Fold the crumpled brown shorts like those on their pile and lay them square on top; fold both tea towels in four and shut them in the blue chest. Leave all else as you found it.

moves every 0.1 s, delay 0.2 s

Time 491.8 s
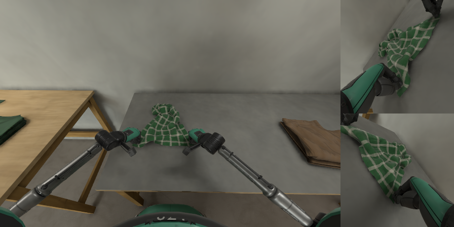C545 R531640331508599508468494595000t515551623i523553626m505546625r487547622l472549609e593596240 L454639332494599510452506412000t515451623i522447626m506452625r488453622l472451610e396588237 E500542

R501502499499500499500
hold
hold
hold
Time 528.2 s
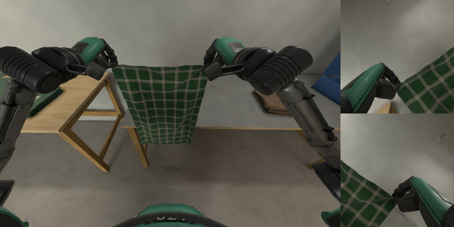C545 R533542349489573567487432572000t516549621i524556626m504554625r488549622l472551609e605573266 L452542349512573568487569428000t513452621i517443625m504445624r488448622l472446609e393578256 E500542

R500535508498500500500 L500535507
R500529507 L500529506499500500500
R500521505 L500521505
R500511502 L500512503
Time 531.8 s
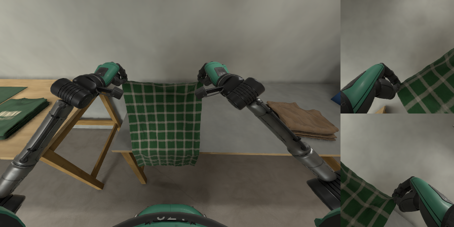C545 R533559362489574566487433573000t516549621i524556626m504554625r488549622l472551609e601579264 L452559362512574566487567427000t513452621i517443625m504445624r488448622l472446609e397584255 E500542

R500499523 L500499523
R500499523 L500499523
R500500523 L500499523
R501499523 L500499524
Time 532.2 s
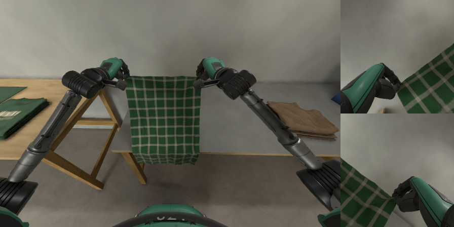C545 R533559371488574566487433573000t516549621i524556626m504554625r488549622l472551609e598578269 L452559372512574566487567427000t513452621i517443625m504445624r488448622l472446609e401583261 E500542

R500499524 L500500524
R500499524 L500499524
R500500522 L500499522
R501499517501501500500 L500499517
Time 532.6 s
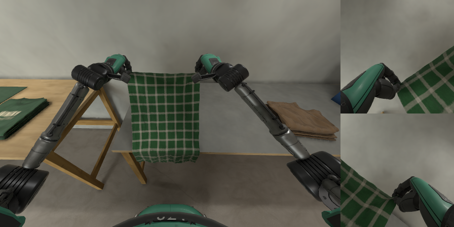C545 R533559381488574566487433573000t516549621i524556626m504554625r488549622l472551609e594577274 L452559382512574566487567427000t513452621i517443625m504445624r488448622l472446609e404581268 E500542

R501499512 L500500512
hold
L500499501
hold
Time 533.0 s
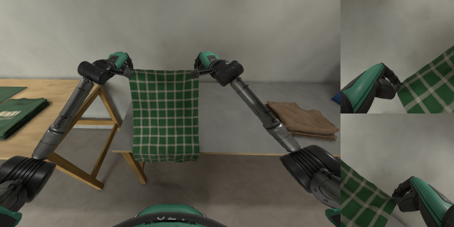C545 R534559387489574566488433573000t516549621i524556626m504554625r488549622l472551609e591576276 L452559387512574566487567427000t513452621i517443625m504445624r488448622l472446609e407580271 E500542

hold
R500500500
hold
hold
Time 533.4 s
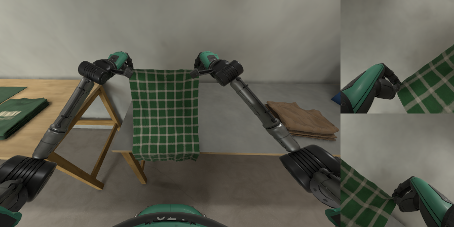C545 R534559386489574566488433573000t516549621i524556626m504554625r488549622l472551609e591576276 L452559387512574566487567427000t513452621i517443625m504445624r488448622l472446609e407580272 E500542

R500500499
L500500500500501500500
hold
hold
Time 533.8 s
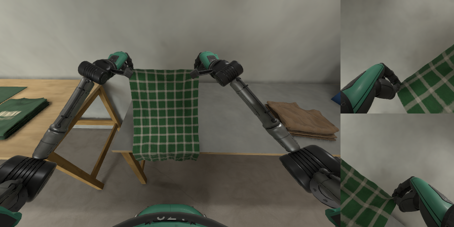C545 R533559386489574566488433573000t516549621i524556626m504554625r488549622l472551609e591577276 L452559387512574566486567427000t513452621i517443625m504445624r488448622l472446609e406580271 E500542

hold
hold
hold
hold
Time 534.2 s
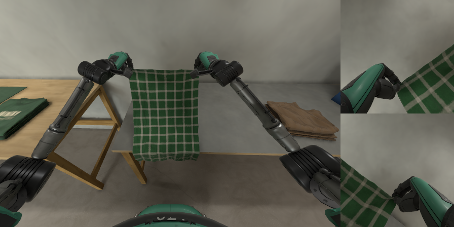C545 R534559386489574566488433573000t516549621i524556626m504554625r488549622l472551609e591577276 L452559387512574566486567427000t513452621i517443625m504445624r488448622l472446609e406580271 E500542

hold
hold
hold
R500500503 L500499503
R500500507 L500499506
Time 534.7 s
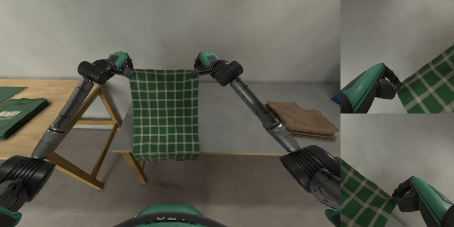C545 R534559386489574566488433573000t516549621i524556626m504554625r488549622l472551609e591576276 L452559387512574566486567427000t513452621i517443625m504445624r488448622l472446609e406580271 E500542

R500500511e498494507 L500500511
R500500514 L500501514
R500499516 L500500516
R500499516 L500499516
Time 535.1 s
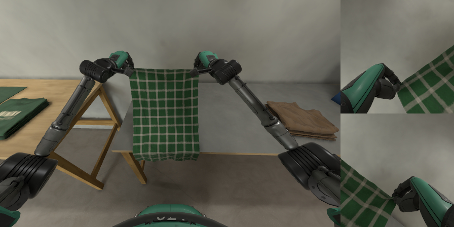C545 R534559390489574566488433573000t516549621i524556626m504554625r488549622l472551609e591575279 L452559391512574566486567427000t513452621i517443625m504445624r488448622l472446609e408578274 E500542

R500499515 L500499515
R500499515 L500500515
R500500515500500500500 L500499515
R501500516 L500500516
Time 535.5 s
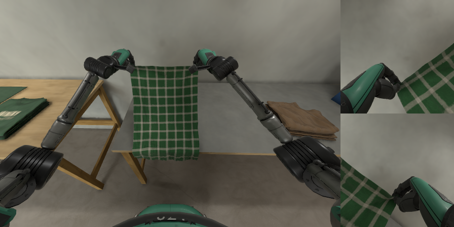C545 R533559397489574566488433573000t516549621i524556626m504554625r488549622l472551609e587573282 L452559398512574566486567427000t513452621i517443625m504445624r488448622l472446609e411576278 E500542

R500499516 L500500516
R500499515 L500500515
R500499512 L500499512
R500500509 L500499508
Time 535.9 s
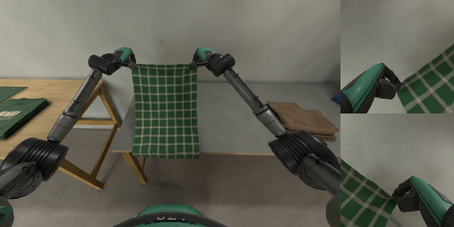C545 R534559403489574566488433573000t516549621i524556626m504554625r488549622l472551609e584570285 L452559404512574566486567427000t513452621i517443625m504445624r488448622l472446609e414574282 E500542

L500499504
hold
hold
hold
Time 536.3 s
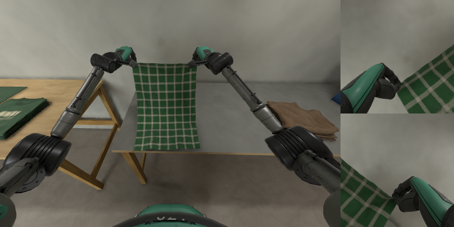C545 R534559406489574566488433573000t516549621i524556626m504554625r488549622l472551609e583570287 L452559407512574566486567427000t513452621i517443625m504445624r488448622l472446609e415572284 E500542

hold
L500500500
hold
hold
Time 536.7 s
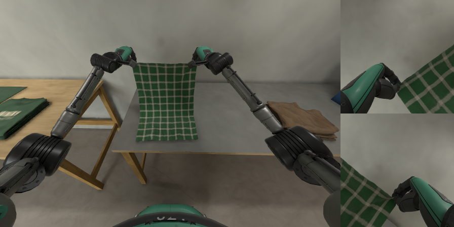C545 R534559406489574566488433573000t516549621i524556626m504554625r488549622l472551609e583570287 L452559407512574566486567427000t513452621i517443625m504445624r488448622l472446609e415572284 E500542

hold
hold
hold
hold
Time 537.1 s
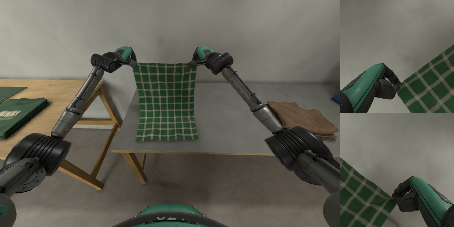C545 R534559406489574566488433573000t516549621i524556626m504554625r488549622l472551609e583570287 L452559407512574566486567427000t513452621i517443625m504445624r488448622l472446609e415572284 E500542

hold
hold
hold
hold
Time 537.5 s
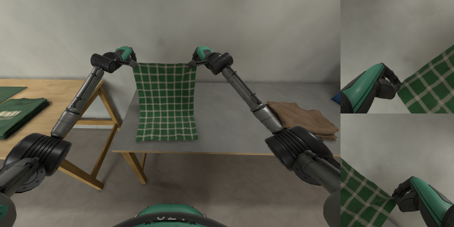C545 R534559406489574566488433573000t516549621i524556626m504554625r488549622l472551609e583570287 L452559407512574566486567427000t513452621i517443625m504445624r488448622l472446609e415572284 E500542

hold
hold
hold
hold
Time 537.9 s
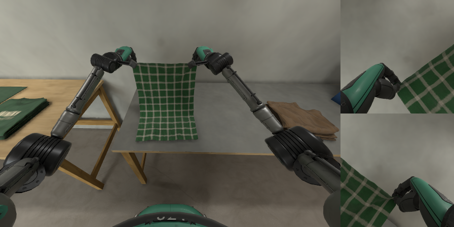C545 R534559406489574566488433573000t516549621i524556626m504554625r488549622l472551609e583570287 L452559407512574566486567427000t513452621i517443625m504445624r488448622l472446609e415572284 E500542

hold
R500502504 L500502503500499500500
R500506509 L500506507501498500500
R499511515501500500500 L500511512501498500500
R499515518502500500500 L499516514502497499500
R499518519502501500500 L499518515502497499500
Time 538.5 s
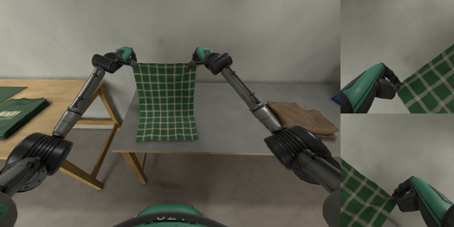C545 R534561408489574566488433573000t516549621i524556626m504554625r488549622l472551609e581569288 L452561409511574567487568427000t513452621i517443625m504445624r488448622l472446609e417573285 E500542

R499519518502501501500 L499520513502496500500
R499519516502500501500 L499519512502497500500
R500521514502499500500 L500521509502498500500
R500522511502499500500 L499522507
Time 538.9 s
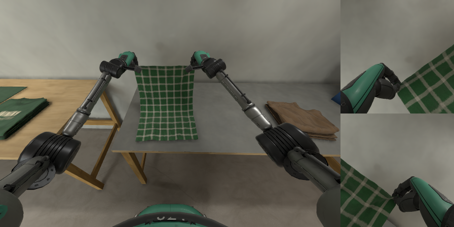C545 R533568416489572568489431571000t516549621i524556626m504553625r488549622l472551609e575569290 L452568414509572569491569429000t513452621i517443625m504445623r488448622l472446609e422574286 E500542

R500523506502499500500 L500522503501499500500
R501519495 L500518493501498500500
R502514484 L500514482
R502508477 L501510476
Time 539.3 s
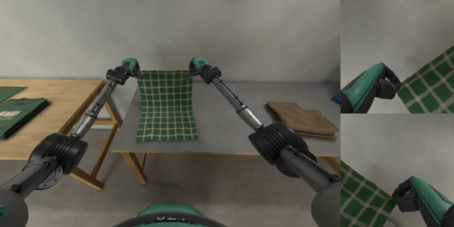C545 R533577420488571570487429570000t516549621i524556626m504553625r488549622l472551609e572572289 L452577417508571570492571430000t513452621i517443625m504445623r488448622l472446609e425578284 E500542

R501508474 L501508474
R501509475 L501509475
R501512477 L501511477
R501514479e511513483 L501514479
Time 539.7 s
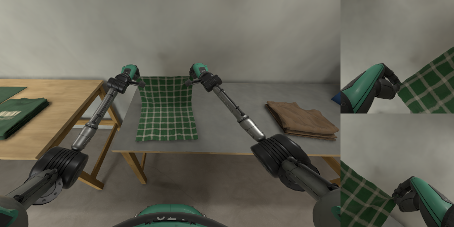C545 R533582411488570570488429569000t516549621i524556626m504553625r488549622l472551609e577580282 L452581408507570571493571430000t513452621i517443625m504445623r488448622l472446609e423586276 E500542

R501516480e510512483 L501516479
R501516480e507513482 L501517480
R501517480e504514481 L501517480
R501518481e503513481 L500518481
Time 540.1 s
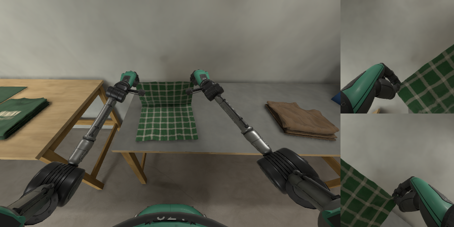C545 R534587402488570570488429569000t516549621i524556626m504553625r488549622l472551609e580585275 L452587399507570571493571430000t513452621i517443625m504445623r488448622l472446609e422592268 E500542

R500518482e502513481 L501519481
R501518482e501513481 L501519482
R501518481 L501518481
R501518481 L501517481
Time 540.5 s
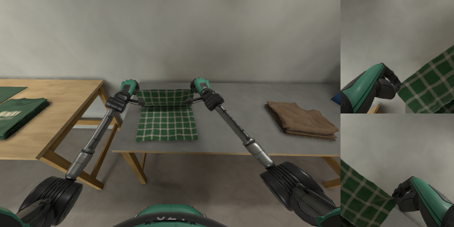C545 R534595394488570570488429569000t516549621i524556626m504553625r488549622l472551609e581591267 L453595391507570571493571430000t513452621i517443625m504445623r488448622l472446609e422596260 E500542

R500518481 L501518480
R500518481 L501517481499500500500
R501517481499500500500 L500518481e497505481
R501517481 L501518481e498505481
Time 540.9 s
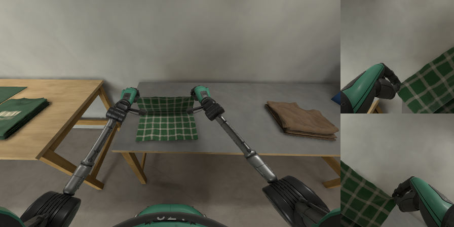C545 R534602387488570570487429569000t516549621i524556626m504553625r488549622l472551609e581596259 L453602383507571571493571430000t513452621i517443625m504445623r488448622l472446609e423600251 E500542

R501518481 L501518481e501506480
R501518480 L501517481499500500500e504506479
R500518480499500500500 L501517481
R501517481 L501518480499500500500
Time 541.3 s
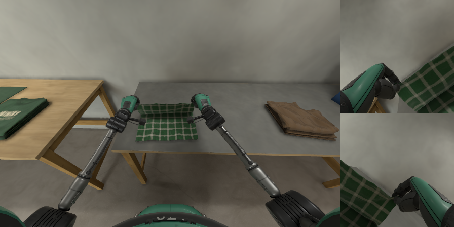C545 R535610379488571569488430570000t516549621i524556626m504553625r488549622l472551609e580599250 L453609376507571570493570429000t513452621i517443625m504445623r488448622l472446609e423602243 E500542

R501517481499500499500 L501518480499500500500
R501517481498500499500 L501517481498500500500
R501518481 L500517481
R500517480498500500500 L500517480498500500500
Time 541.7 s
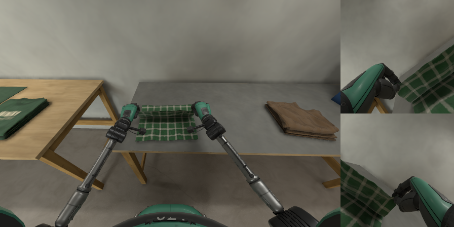C545 R535617371488572568487431571000t516549621i524556626m504553625r488549622l472551609e580601242 L454617368507572569493569428000t513452621i517443625m504445623r488448622l472446609e425604235 E500542

R500517480 L501517480
R501513484499500500500 L501513484
R501510489499500500500 L501510489499500501500
R500505494 L500505495
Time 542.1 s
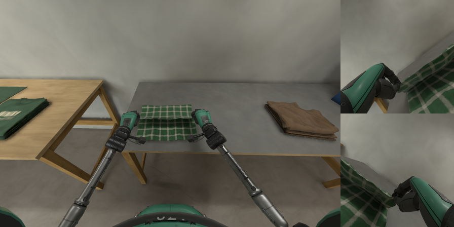C545 R535624363488574567487432573000t516549621i524556626m504554625r488549622l472551609e578603234 L454624360507574567493568427000t513452621i517443625m504445623r488448622l472446609e427605227 E500542

L500502498
hold
hold
hold
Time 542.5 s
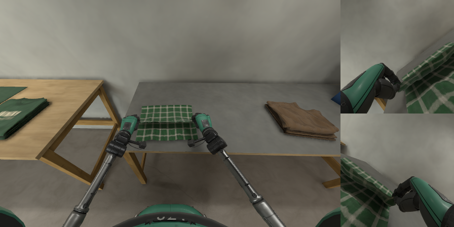C545 R535626361488574566487433573000t516549621i524556626m504554625r488549622l472551609e578603233 L454626358506574567493567426000t513452621i517443625m504445623r488448622l472446609e427605225 E500542

hold
R500502498 L500501498
R500504495499500500500 L500503495499500500500
R500506491498500500500 L501506491498500500500
R501506488498500499500 L501508488498500500500
R500507487498500499500 L501509487498500500500
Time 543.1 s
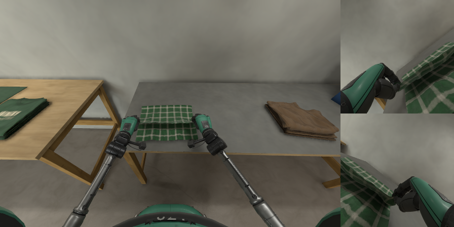C545 R535627359488575565487434574000t516549621i524556626m504554625r488549622l472551609e578603231 L454627356506575566492566425000t513452621i517443625m504445624r488448622l472446609e427604224 E500542

R501508487498500499500 L500508487498500500500
R501508487498500500500 L500507487497500500500
R501507487497500500500 L500507487
R500506487 L501507486497500500500
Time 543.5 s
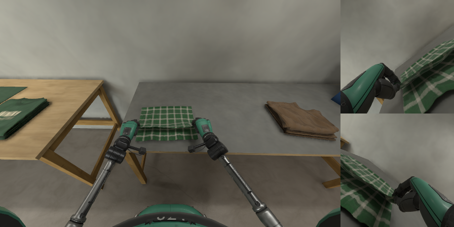C545 R536631353489577563486436576000t516549621i524556626m504554625r488549622l472551609e578603227 L454630350506577563493564423000t513452621i517443625m504445624r488448622l472446609e427604219 E500542

R500507487497500499500 L501507486
R500507487497500499500 L501506486497500501500
R500506487 L500506487497500501500
R500505489498500500500 L500505489
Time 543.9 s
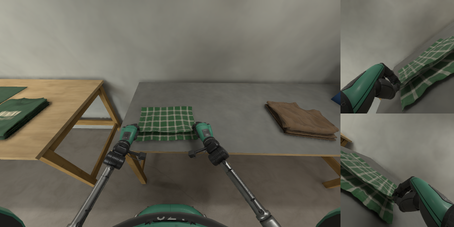C545 R536634348490580560486439578000t516549621i524556626m504554625r488549622l472551609e580602223 L454633345506579561492561421000t513452621i517443625m504445624r488448622l472446609e427603215 E500542

R500503492 L500504492499500500500
R500501496 L500502496499500500500
hold
hold
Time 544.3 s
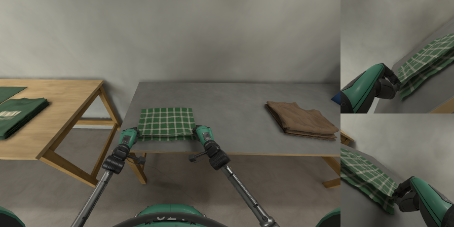C545 R536635345490581558486441579000t516549621i524556626m504554625r488549622l472551609e580602220 L454635341505581559492559420000t513452621i517443625m504445624r488448622l472446609e427602212 E500542

R500500500
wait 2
R500500499499500500500t503523487i496481491m500493496r500501500l500501500 L500499499t506477487i503519492m500506498r500499500l500499500
R500500499498500499500t501510495i497488495m500497498r500504500l500504500 L500499499499500500500t504490495i503513495m500502499r500496500l500496500
R500499499t499488502i497502499m500507500r500510500l499509500 L500499499498500500500t502511502i502498499m500494501r500490500l500491500
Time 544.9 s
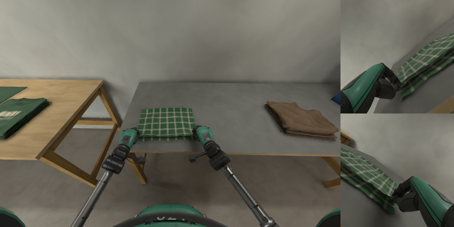C545 R536635344490581558486441580000t516549621i524556626m504554625r488550622l472551609e580602220 L454635341506581559492559420000t513452621i518443625m504445624r488448622l472446609e427602212 E500542

R500499499498500500500t499487504i498501500m500504501r500508500l499507500 L500499499498500500500t500513503i501499500m500497501r500494500l500494500
R500499499t499479504i498507499m500510501r500508500l499510500 L500499499498500500500t501521504i501492500m500491501r500491500l501492500
R500499499499500500500t500480503i499510500m500510501r500509500l500509500 Lt500517503i501491501m500492501r500493500l500492500
R500499499t500489500i499508500m500508500r500508500l500508500 L500499499499500500500t500509501i500493500
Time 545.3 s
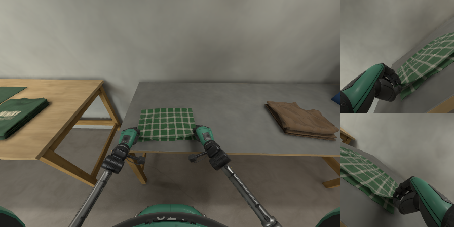C545 R536635344490582556486443581007t515537624i522559625m504559625r488559622l471560609e582601221 L454635341506582557492557418009t515464623i521440625m504440625r488439622l472438609e425602212 E500542

Rt500497500l501505500 L500500499t500502500r500497500
Ll500499500
R500500499499500500500
R500499495498500500500m500499500e509496501 L500499496499500500500
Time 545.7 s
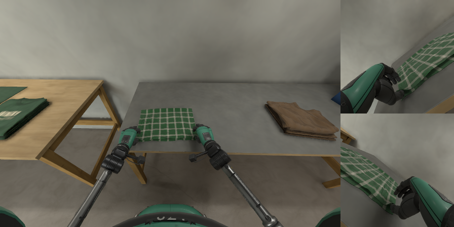C545 R536635344490582556486443581025t515527624i521566625m504567625r488567622l472569609e582601221 L454635340506583556492556418025t515473625i521433625m504433626r488433622l472431609e425602212 E500542

R501498491497499499500e512495498 L499498491498500500500m500501500
R502498488497500499500e511494495 L499498487497500501500
R502498487497500499500e509495494 L499498487496500501500
R502498487497500500500 L499498488496500500500
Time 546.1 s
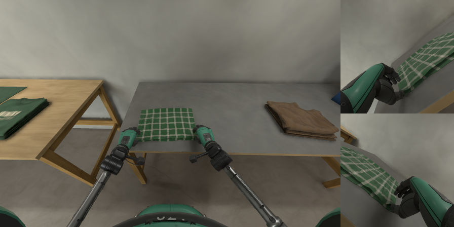C545 R536635340491584553485446583024t515527625i521566625m504566625r488567622l472569609e586600220 L454635337505584554492554416024t515473624i521433625m504434626r488433622l472431609e423601210 E500542

R502497489496499500500t500497500i500503500m500503500r500503500l500503500 L498497488496500500500t500503500i500498500m500497500r500497500l500497500
R504487492494499499500t500492500i500508500m500509500r500508500l500508500 L497487491495501501500t500508500i500492500m500491500r500491500l500492500
R505477494492498498500t500487500i500513500m500514500r500511500l501512500 L496476493492502501500t500514500i500487501m500486500r500489500l501489500
R505470494491497498500t500487500i500513500m500513500r500512500l500513500 L495471494490503501500t500513500i500487501m500487500r500488500l501488500
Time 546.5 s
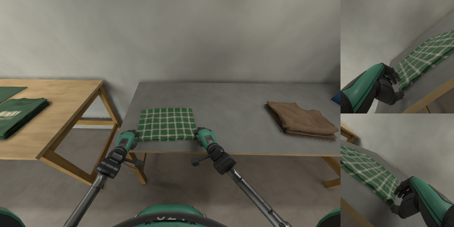C545 R538633336491587548484451586030t515524625i521569625m504569625r488570622l472572609e591597219 L453633332505587549491549413030t515476625i521431625m504431626r488430622l472428609e419599208 E500542

R505470494490496498500r500509500 L495470494490504501500i500492500r500492500l500492500e463486518
R505470494490496498500 L495470495490504501500r500495500l500495500e467486520
R505472495491497498500 L496472495491503501500e473487520
R503481497494498498500 L498481496494502501500e485492513
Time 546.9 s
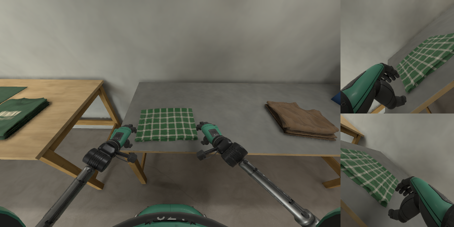C545 R540621333492593535479464591055t515512625i521582625m504582625r487582622l472585609e603589227 L451621329505593536486536408055t515488625i521418626m504418626r488418622l473416609e406594214 E500542

hold
hold
hold
hold
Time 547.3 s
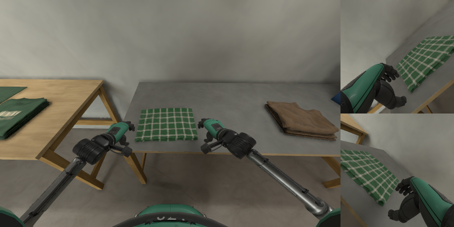C545 R541616332493595530476469592056t515511625i521582625m504582625r487583622l472585609e606586230 L451616328505595531484531406056t515489625i521418625m504418626r488417622l473415609e402592218 E500542

R500500500 B500496505
B500489514
B501480525
B502472534
L503499500 B503465544
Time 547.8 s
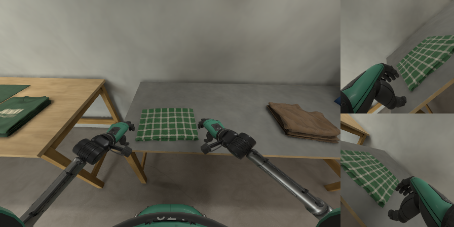C545 R541616332493595530476469592056t515511625i521582625m504582625r487583622l472585609e608586230 L451617328506595531484531406056t515489625i521418625m504418626r488417622l473415609e403592218 E500542

B504458552
B505452560
B505447566
B506444572
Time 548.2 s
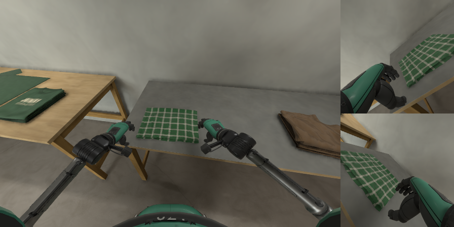C545 R541616332493595530476469592056t515511625i521582625m504582625r487583622l472585609e607586231 L451616328505595531484531406056t515489625i521418625m504418626r488417622l473415609e402592218 E500542

B507441576
B507438578
B507437579
B507438579
